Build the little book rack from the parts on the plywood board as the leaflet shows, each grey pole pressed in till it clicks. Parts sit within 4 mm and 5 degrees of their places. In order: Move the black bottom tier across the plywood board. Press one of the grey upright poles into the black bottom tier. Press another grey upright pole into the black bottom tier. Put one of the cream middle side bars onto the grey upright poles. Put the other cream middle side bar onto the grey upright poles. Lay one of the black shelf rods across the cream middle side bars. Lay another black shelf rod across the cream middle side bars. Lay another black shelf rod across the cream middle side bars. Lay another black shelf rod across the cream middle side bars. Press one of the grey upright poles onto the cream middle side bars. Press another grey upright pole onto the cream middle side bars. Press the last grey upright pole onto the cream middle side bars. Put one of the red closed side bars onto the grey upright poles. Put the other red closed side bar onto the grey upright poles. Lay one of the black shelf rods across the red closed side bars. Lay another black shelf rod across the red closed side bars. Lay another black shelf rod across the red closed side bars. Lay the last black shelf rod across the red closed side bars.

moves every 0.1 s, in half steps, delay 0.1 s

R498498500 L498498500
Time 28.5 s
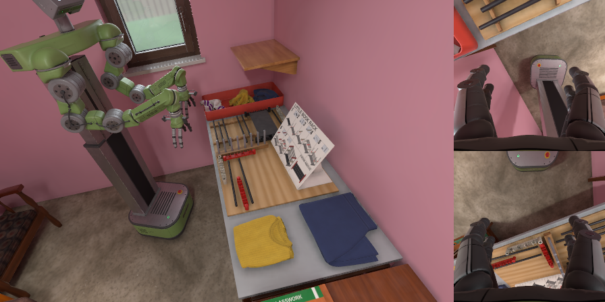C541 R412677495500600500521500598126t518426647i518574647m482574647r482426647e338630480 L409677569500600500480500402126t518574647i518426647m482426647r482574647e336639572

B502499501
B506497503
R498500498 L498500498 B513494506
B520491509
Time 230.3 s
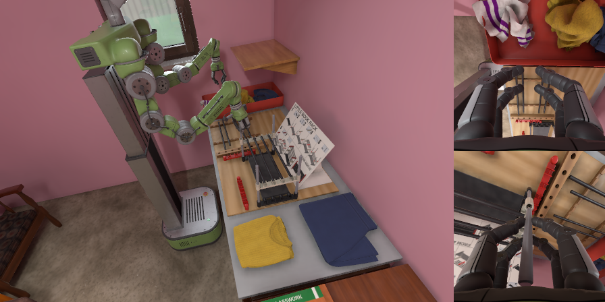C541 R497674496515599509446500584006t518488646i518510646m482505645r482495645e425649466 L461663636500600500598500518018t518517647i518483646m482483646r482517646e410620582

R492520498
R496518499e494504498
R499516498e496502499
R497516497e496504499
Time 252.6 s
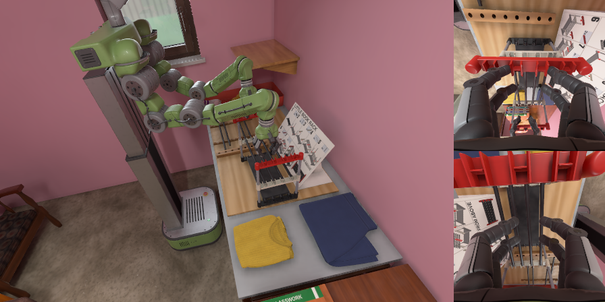C541 R522663434500600500402500483033t519476646i518525646m482525647r482475647e447613449 L511655504509596474598497520057t518536647i518463647m482470646r482530646e440631539

L510454459t500490499i500514498m500505499r500495499
L506474471t500492499i500511498m500499500r500501500
L503498482t500494499i500510499m500495501r500505501
L500508494t500495499i500508499m500494501r500506501
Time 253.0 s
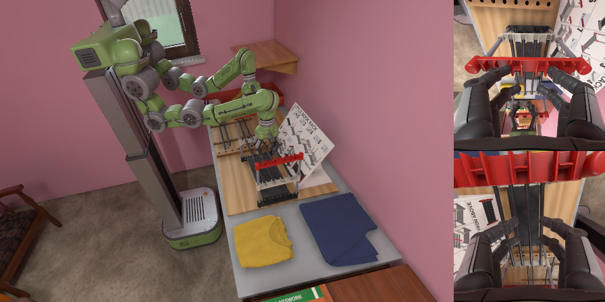C541 R522663434500600500402500483033t519476646i518525646m482525647r482475647e447613449 L514646495508596474598497520057t518536647i518463647m482477645r482523645e445623533

Li500507499m500495501r500505501
Lt500495499m500496500r500504500
Lt500496499i500506499m500497500r500503500
Lm500497500r500503500
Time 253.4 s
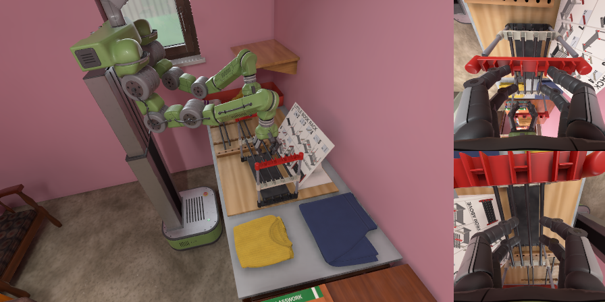C541 R522663434500600500402500483033t519476646i518525646m482525647r482475647e447613449 L515647494509596474598497520057t518536647i518463647m482471646r482529646e445623533

Lt500494499i500508499m500501500r500499500
Lt500490499i500514498m500507499r500494499
Lt500486498i500521496m500513497r500487497
Lt500484497i500523495m500514496r500486496
Lt500488498i500518497m500505499r500495499
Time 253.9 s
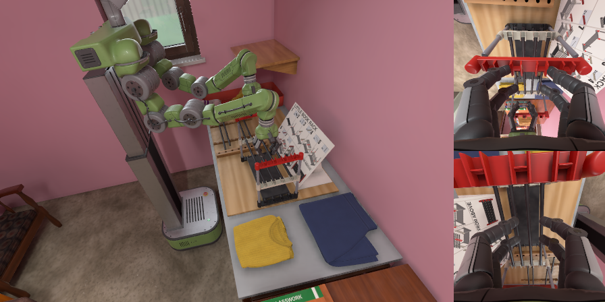C541 R522663434500600500402500483033t519476646i518525646m482525647r482475647e447613449 L515647494509596474598497520056t518535647i518463647m482475645r482525645e445623533

Lt500491498i500514497m500496501r500504501
Lt500493499i500512499m500492503r500508503
L497498503t500495499i500509499m500491502r500509502
L500504506499502502500i500508499m500493501r500507501
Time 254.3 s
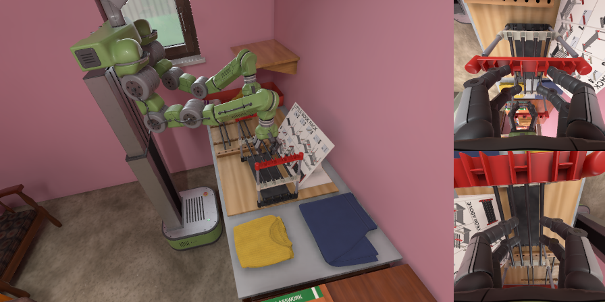C541 R522663434500600500402500483033t519476646i518525646m482525647r482475647e447613449 L515647494509596474598497520057t518536647i518463647m482478644r482522645e445623533

L504512507497502503500t500496500i500507499m500494501r500505501
L505516505497500503500r500504501
L501516504i500506499
L497516503t500494499i500508499m500501500r500499500
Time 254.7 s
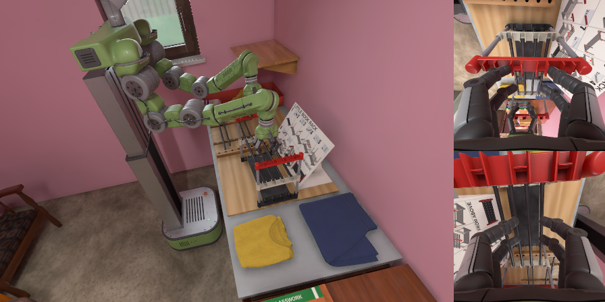C541 R522663434500600500402500483033t519476646i518525646m482525647r482475647e447613449 L516649494507596472598499520058t518537647i518463647m482470646r482530646e446624534

L495520503t500493499i500509499
L496520501i500510498m500503499r500497499
L496518501t500494499i500509499m500501500r500499500
L496510501t500495499i500508499m500499500r500501500
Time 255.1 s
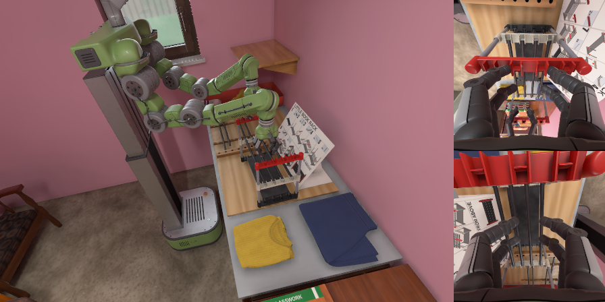C541 R522663434500600500402500483033t519476646i518525646m482525647r482475647e447613449 L516653494507596472598499520057t518536647i518463647m482471646r482529646e445626534

L497502503i500507499r500502500
L497500503t500496499i500506499m500498500r500502500
hold
Rt500502501i500498501m500496500r500503500 Lm500501500r500499500
Rt500504501i500496501m500494500r500505500 Lt500498500i500502500m500501500r500499500
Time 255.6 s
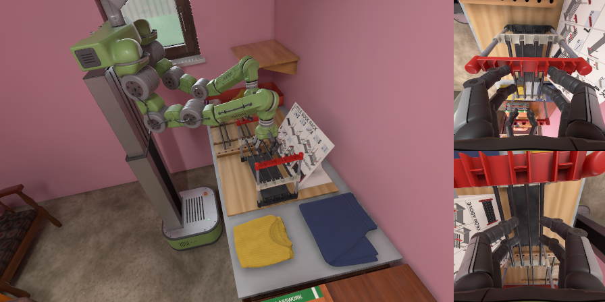C541 R522663434500600500402500483033t519476646i518525646m482525647r482475647e447613449 L516655494507596472598499520058t518536647i518463646m482470646r482530646e445627534

Rt500504500i500495500m500494500r500506500 L497498503t500501500i500499500m500501500r500501500
Rt500505500i500494500m500495500r500506500 L497496503i500499500m500498500
R496496505t500506498i500491497m500492497r500508497 Lt500502500i500498500m500497500r500503500
R498484520t500502500i500498500m500498500r500502500 L497496503t500503500i500497500m500496500r500503500
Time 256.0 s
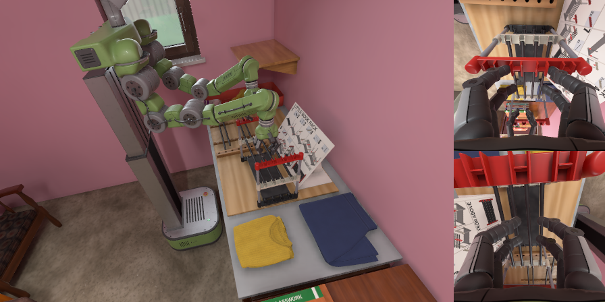C541 R522663434500600500402500483026t519479647i518521647m482520647r482480647e447613449 L516655494507596472598499520060t518537647i518462646m482471646r482530646e445627534

R499470539t500501500 L495490503t500506500i500494500m500492500r500508500
R499462568i500502501m500502501 L490470505501500498500t500507500i500493500m500487500r500513500
R498462593 L484454512503498497500t500504500i500496500
R496462607 L476460535i500499500
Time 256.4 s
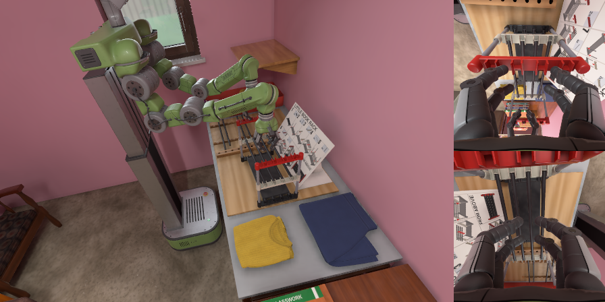C541 R522658442500600500402500483019t519483646i518517647m482517647r482483647e447611452 L515652495507596473598499520071t518543647i518456647m482462646r482538646e445626534

R495464611 L469480558m500497500r500503500
R491466612 L464502583
R486470615 L459516601
R480476615 L455524608
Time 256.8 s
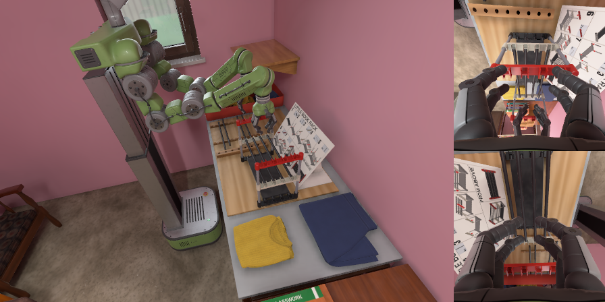C541 R522651464500600500402500483019t519483646i518517647m482517647r482483647e447608460 L510648505509596474598497521074t518545647i518455647m482455646r482545646e440627539

R472482613 L453526607502500501500
R464488610 L453528607
R457494606 L453530605
R449500604 L453530605503500503500
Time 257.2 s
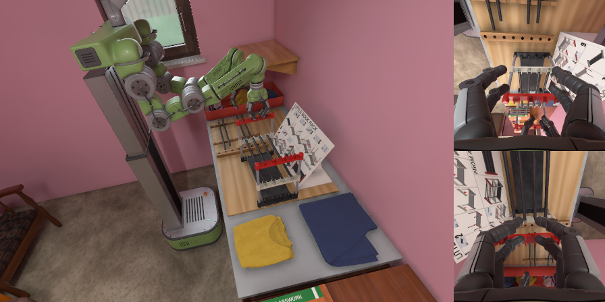C541 R518647485500600500402500483019t519483646i518517647m482517647r482483647e445607469 L502652524509596474598496521074t518545647i518455647m482455646r482545646e428630550

R442508600 L453530605
R434516593 L455528606506500502500
R429524588 L455528606
R424530582 L455528606506502502500
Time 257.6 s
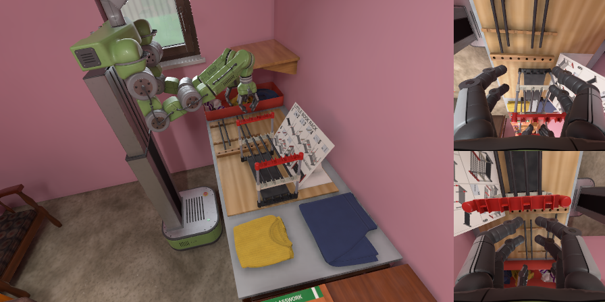C541 R507648506500600500402500483019t519483646i518517647m482517647r482483647e439610476 L493658546508596475598497521074t518545647i518455647m482455646r482545646e417632558

R425536579 L454526603506502502500
R426540577 L454526603508500502500
R427544575 L456526604508500502500
R427550575e473534521 L456526604510500503500
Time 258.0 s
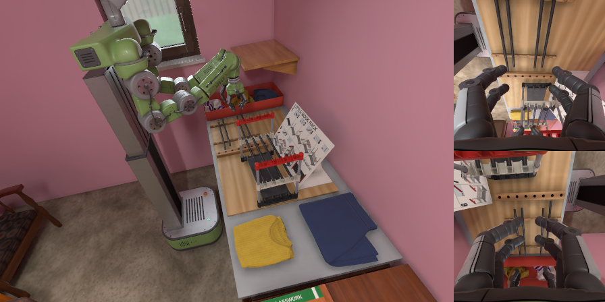C541 R492655524501600500402501483019t519483646i518517647m482517647r482483647e432617481 L483664568508597478598497520074t518545647i518455647m482455646r482545646e409632563

R430554571 L456524604512500503500
R433562568 L454522601513500504500
R436568565 L457520600515500504500
R441576560 L459516592517500505500
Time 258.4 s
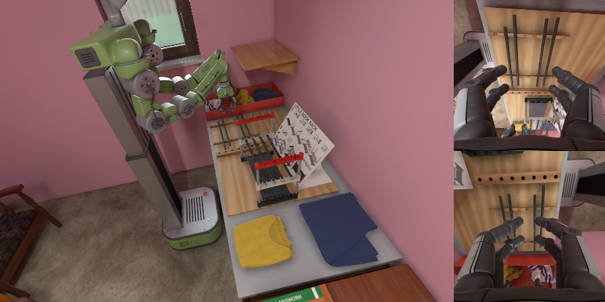C541 R475668541500600499402500483019t519483646i518517647m482517647r482483647e426625486 L473670593506599485598497520074t518545647i518455647m482455646r482545646e405632567

R447582555 L464512581520502504500
R453590547 L472506561520502504500
R459596540 L480502542516500502500
R466602532 L488500521510500503500
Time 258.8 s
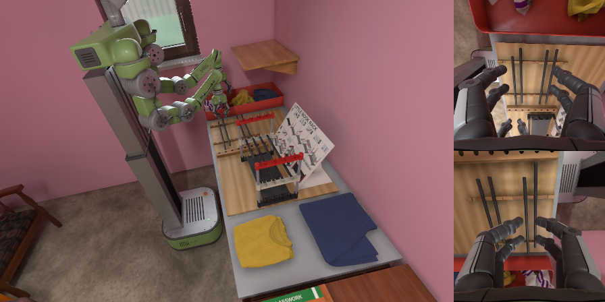C541 R465683552500600499402500483019t519483646i518517647m482517647r482483647e422635490 L466673610503600495598498519074t518545647i518455647m482455646r482545646e404633569

R474604524
R484594514
R490584507
R495568503
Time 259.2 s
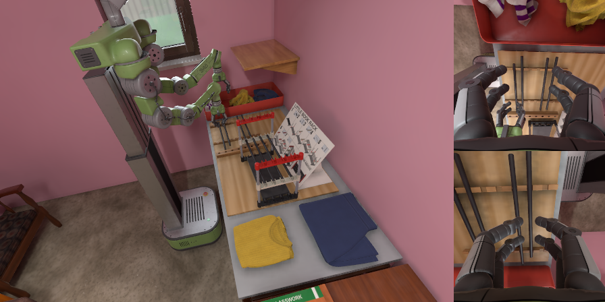C541 R458706559500600499402500483019t519483646i518517647m482517647r482483647e421642492 L464673614502600501598498519074t518545647i518455647m482455646r482545646e404633570

R498552499
R501528498
R501510498
L499498498
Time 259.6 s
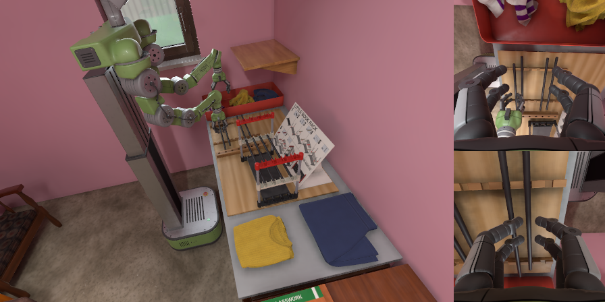C541 R457718560500600500402500483019t519483646i518517647m482517647r482483647e421644493 L464673614501600501598498519074t518545647i518455647m482455646r482545646e404633570

hold
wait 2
R499498496 L499498496
R502498494 L500498494
L500498494
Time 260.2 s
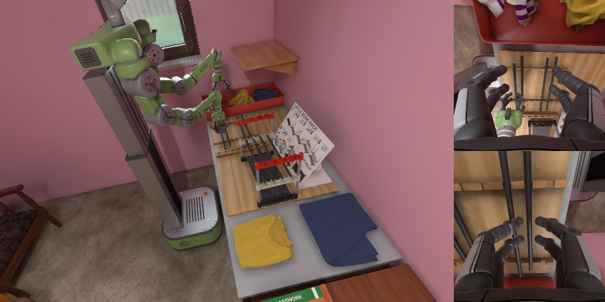C541 R458718560500600500402500483019t519483646i518517647m482517647r482483647e421644493 L464673614501600501598498519074t518545647i518455647m482455646r482545646e404633570

hold
hold
hold
R497520497
R497540497500498500500
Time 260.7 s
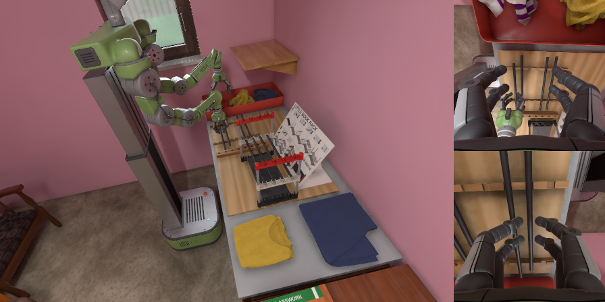C541 R458718560500600500402500483019t519483646i518517647m482517647r482483647e421644493 L465673614501600501598498519074t518545647i518455647m482455646r482545646e404633569

R497546497
R498536499
R498520499
R499506498
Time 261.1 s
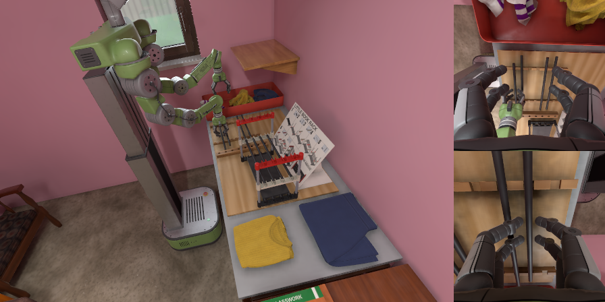C541 R458726560500600500402500482019t519483646i518517647m482517647r482483647e421645494 L465673614501600501598498519074t518545647i518455647m482455646r482545646e404633569

hold
hold
hold
Rt500502500i500497500m500497500r500503500
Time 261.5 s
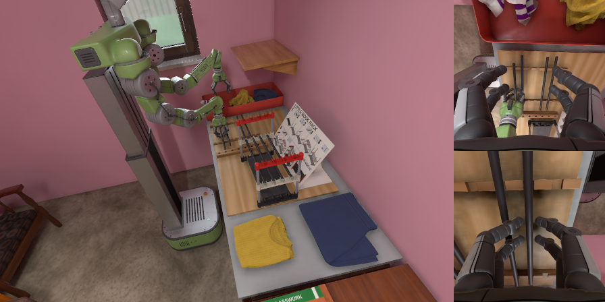C541 R458727560500600500402500482019t519483646i518517647m482517647r482483647e421645494 L464673614502600501598498519074t518545647i518455647m482455646r482545646e404633569

R499498496t500505500i500495500m500495500r500505500
Rm500495500r500505500
Rt500505500i500495500m500495500r500506500
R499498496t500505500i500495500m500498500r500506500
Rt500503499i500495498m500495498r500505498
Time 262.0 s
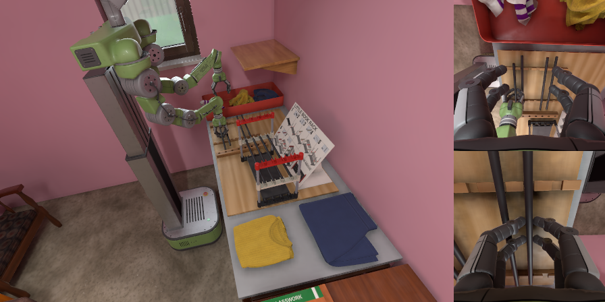C541 R458727559500600500402500482010t519487647i518513647m482513647r482487647e421646494 L465673614501600501598498519074t518545647i518455647m482455646r482545646e404633569

R498500493t500507496i500488494m500487494r500512494
R499496496t500512494i500480490m500480490r500519490
R501474496t500513494m500480490r500519490
R502448499
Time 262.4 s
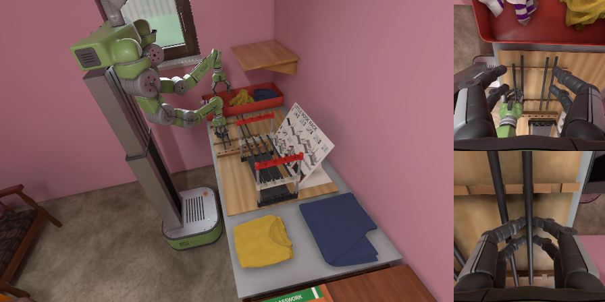C541 R458727559500600500402500482007t519489646i518512646m482512646r482489647e421646493 L465673614501600501598498519074t518545647i518455647m482455646r482545646e404633569

R501424498m500481491
R499406498
R498394499
R498390499
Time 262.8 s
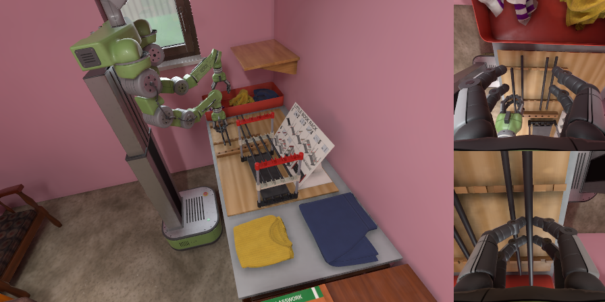C541 R458713558500600500402500482007t519489646i518512646m482512646r482489646e420644491 L465673614501600501598498519074t518545647i518455647m482455646r482545646e404633569

R498386499
R499386498
R499386498
R502388494500500500500
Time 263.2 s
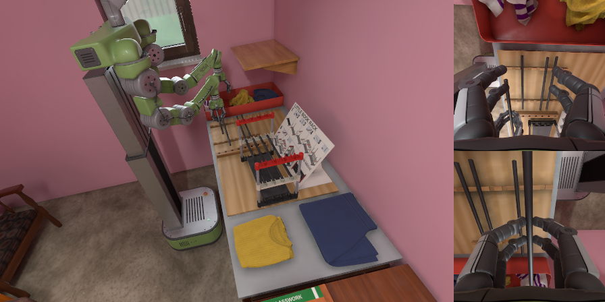C541 R458693559500600501402501482007t519489646i518512646m482512646r482489646e420638491 L464673614501600501598498519074t518545647i518455647m482455646r482545646e404633569

R507390481505500497500
R516394467510500493500
R527404449514500487500
R535412437520498483500
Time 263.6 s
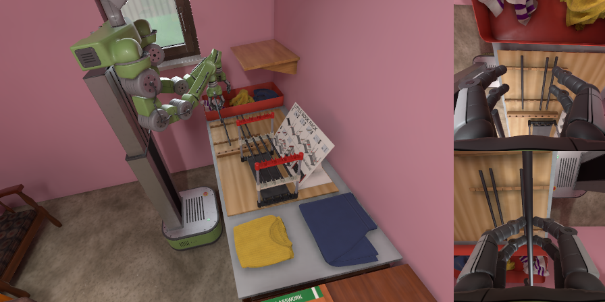C541 R460670557502600504402503482007t519489646i518512646m482512646r482489646e421630490 L465673614501600501598498519074t518545647i518455647m482455646r482545646e404633569

R541422429521498479500
R545428423519500476500
R550438421513500477500
R555442418508500479500
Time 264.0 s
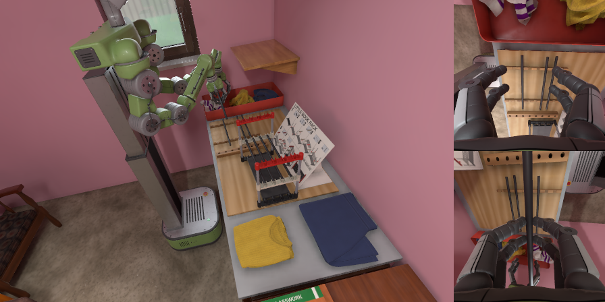C541 R469651542517597520404520483007t519489646i518512646m482512646r482489646e417629478 L464673613501600501598498519074t518545647i518455647m482455646r482545646e404633569

R557450417501502484500
R559454417496502486500e511486482
R562462416491502489500e519486491
R566468415488502490500e527486493
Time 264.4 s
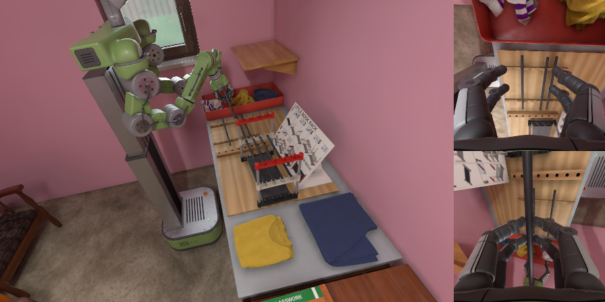C541 R481640526528593522407532484007t519489646i518512646m482512646r482489646e417628471 L464673614502600501598498519074t518545647i518455647m482455646r482545646e404633570

R567476413488502492500e531488494
R567482413487502494500e532486490
R568486414489502495500e531484488 Le500500500
R570490414489502495500
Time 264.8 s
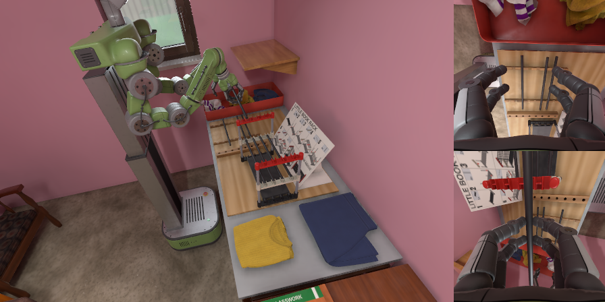C541 R494635511533593516408536483007t519489646i518512646m482512646r482489646e423625470 L465673614502600501598498519074t518545647i518455647m482455646r482545646e404633569

R570498414488502499500
R570502414487502502500
R572506415487502511500
R574510417486502519500
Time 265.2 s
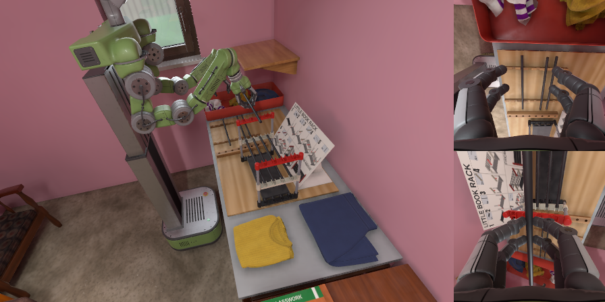C541 R511634491534594507408534481007t519489646i518512646m482512646r482489646e431621467 L464673614502600501598498519074t518545647i518455647m482455646r482545646e404633569

R576512418487502523500
R575516420490502526500
R573524419492502529500
R568530422495502526500
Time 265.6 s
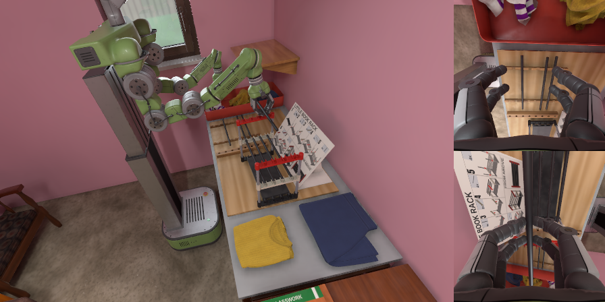C541 R526637474517599499404517479007t519489646i518512646m482512646r482489646e447610464 L465673614502600501598498519074t518545647i518455647m482455646r482545646e404633569

R556540435497500518500
R540548453499500512500
R522548475
R507542490
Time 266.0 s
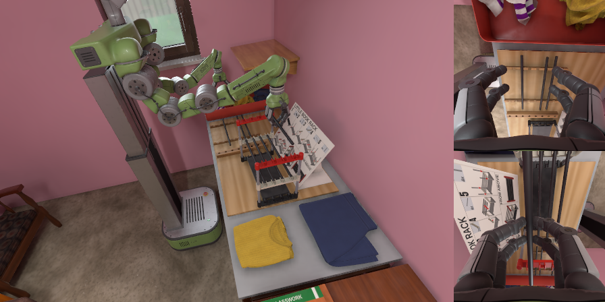C541 R539645460501600496402500479007t519489646i518512646m482512646r482489646e463604460 L465673613501600501598498519074t518545647i518455647m482455646r482545646e404633569

R498524499
R496508501
hold
R498500501500500500500
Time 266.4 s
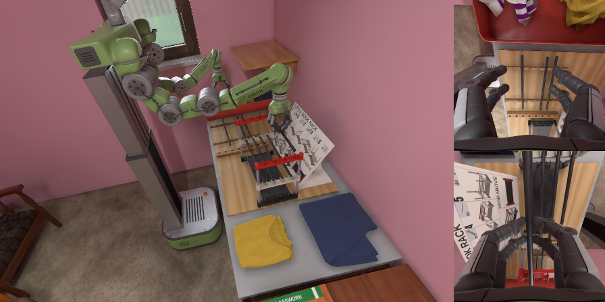C541 R540651458501600496402500480007t519489646i518512646m482512646r482489646e464607459 L464673613501600501598498519074t518545647i518455647m482455646r482545646e404633569

hold
R496506501
R494514500498500499500
R493516502
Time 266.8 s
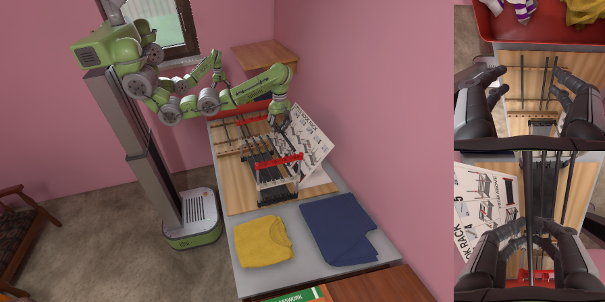C541 R540651459501600496402500480007t519489646i518512646m482512646r482489646e464608459 L465673613501600501598498519074t518545647i518455647m482455646r482545646e404633569

R495512503498500499500
R496508505
R496506505
R497506503502500501500
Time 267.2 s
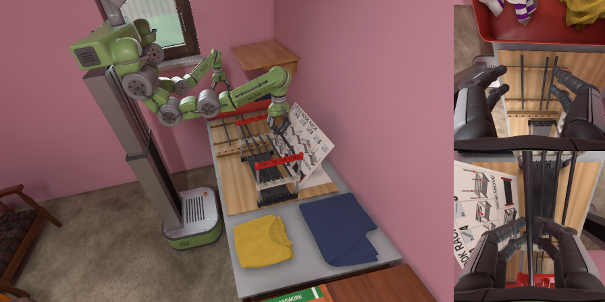C541 R539655459501600495402500480007t519489646i518512646m482512646r482489646e463610460 L464673613501600501598498519074t518545647i518455647m482455646r482545646e404633569

R498508501504500501500
R499510498506500502500
R497510497506500502500
R497506497
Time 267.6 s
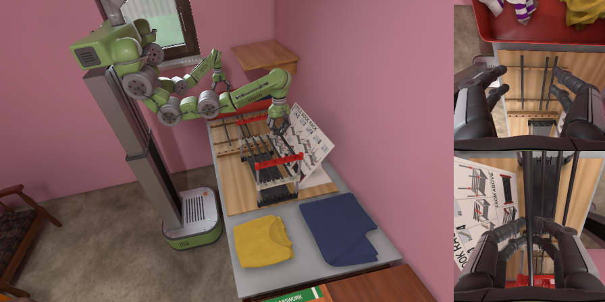C541 R539657460500600496402500480007t519489646i518512646m482512646r482489646e463611459 L465673613501600501598498519074t518545647i518455647m482455646r482545646e404633569

hold
hold
Rt500507497i500490496m500491496r500509496
R498498499t500501500i500499500m500499500r500501500
Rt500499500i500501500m500501500r500499500
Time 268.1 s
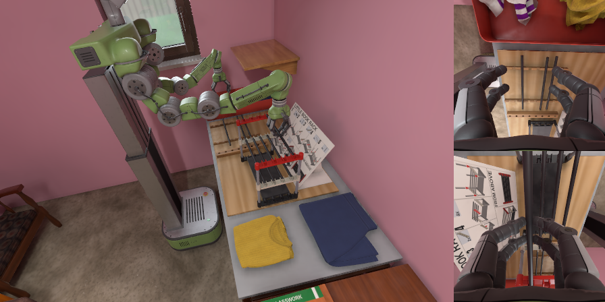C541 R539658460500600498402499480007t519489646i518512646m482512646r482489646e464611459 L465673613502600501598498519074t518545647i518455647m482455646r482545646e404633569

R498494499t500498500i500501500m500501500r500499500
R497476503t500498500i500502500m500502500r500498500
R493456510t500498500i500502500m500502500r500498500
R480448534t500497500i500502500m500503500r500497500
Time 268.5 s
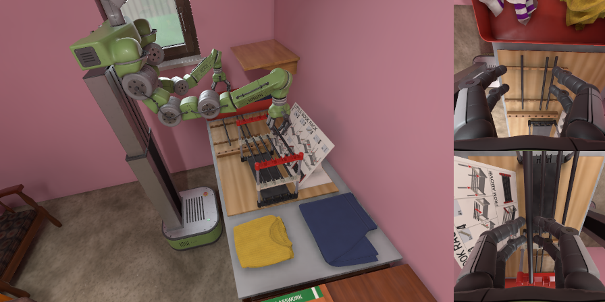C541 R539655460500600498402499480012t519486647i518514647m482514646r482487647e464610459 L465673613501600501598498519074t518545647i518455647m482455646r482545646e404633569

R466454561i500502500r500497500
R455464583500502500500t500498500i500502500
R448474593
R445484597r500499500
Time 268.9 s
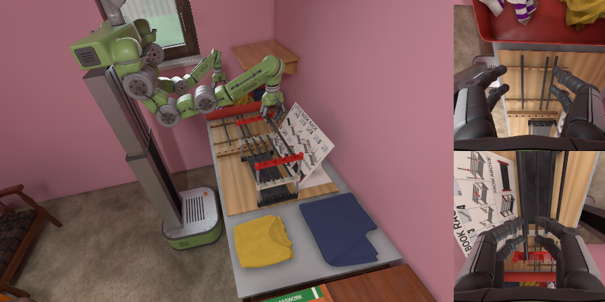C541 R534647471500600498402500480017t519484647i518516647m482516646r482484647e460606464 L465673613501600501598498519074t518545647i518455647m482455646r482545646e404633569

R445492597
R444502594
R443510592
R441518591
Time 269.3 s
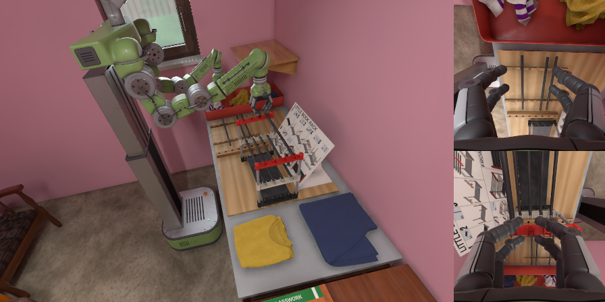C541 R522645491501600498402500480018t519483647i518517647m482517646r482483647e452607472 L465673614501600501598498519074t518545647i518455647m482455646r482545646e404633569

R439524589504502501500
R440534585
R439540582
R440546579
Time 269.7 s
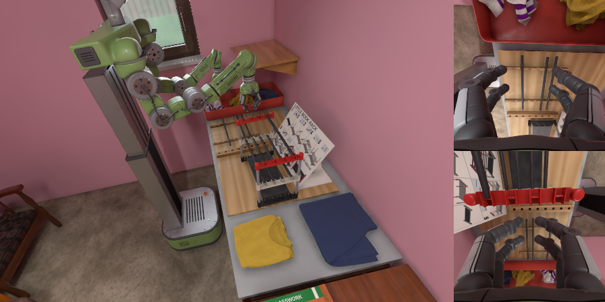C541 R510650510500600499402500481018t519483647i518517647m482517646r482483647e445613479 L464673614501600501598498519074t518545647i518455647m482455646r482545646e404633569

R441550577
R442556573
R442558571
R443562569
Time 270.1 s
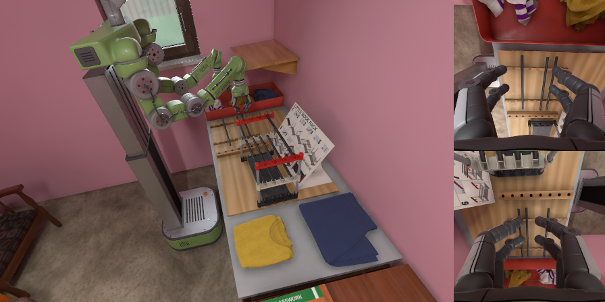C541 R497662529500600499402500481018t519483647i518517647m482517646r482483647e439623485 L465673614501600501598498519074t518545647i518455647m482455646r482545646e404633569

R443564567
R444566565
R446568564
R447570562
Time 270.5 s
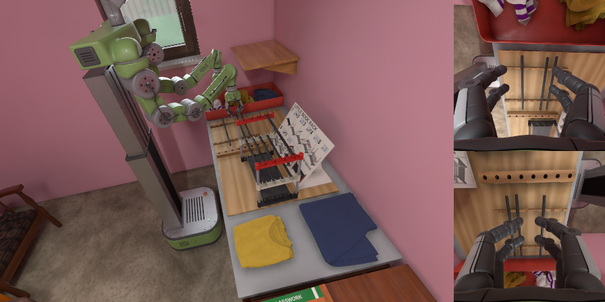C541 R485676543500600499402500481018t519483647i518517647m482517646r482483647e434632490 L464673614501600501598498519074t518545647i518455647m482455646r482545646e404633569

R447574560
R451576557502502499500
R453580555
R458582551
